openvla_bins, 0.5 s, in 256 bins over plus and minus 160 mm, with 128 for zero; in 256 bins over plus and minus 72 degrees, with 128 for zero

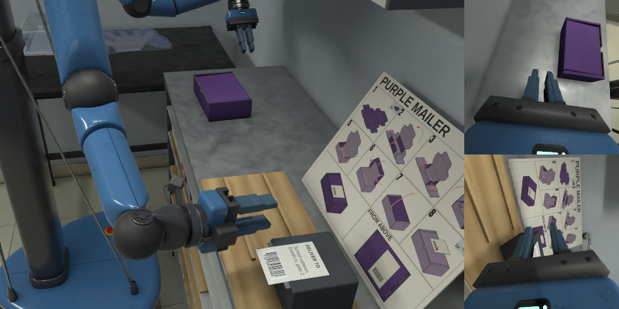R 55 98 791, 86 -8 50, 21 -84 -50, 35. L 49 -338 1464, 19 97 -17, -96 15 -23, 16. Base. Camera 637, 4 -83 -55

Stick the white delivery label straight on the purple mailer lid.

128 128 128 128 128 128 94 128 128 128 128 128 128 42 105 105 128
